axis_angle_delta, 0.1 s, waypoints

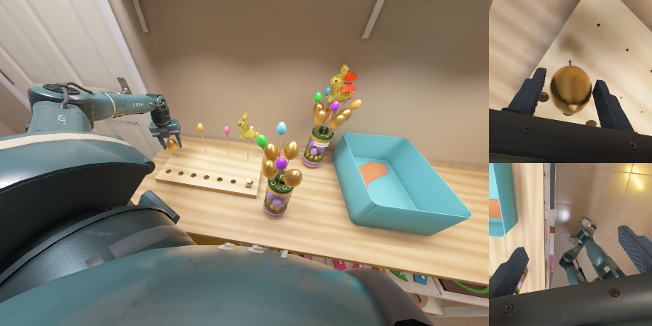R 409 -377 484, -1 0 -100, -70 -72 1, 110. L 361 671 112, 0 1 -100, 76 -65 0, 58. Base. Head 37 46. Camera 94 49 602, 56 42 -72, 60 -80 0

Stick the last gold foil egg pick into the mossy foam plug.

right position: 0.1 0.1 -0.1; rotation: 0.49 -0.22 0.84 0.4
left position: 0.0 0.0 0.1; gripper: 4.1
base: 0.0 0.0 0.0
head: -0.6 0.0
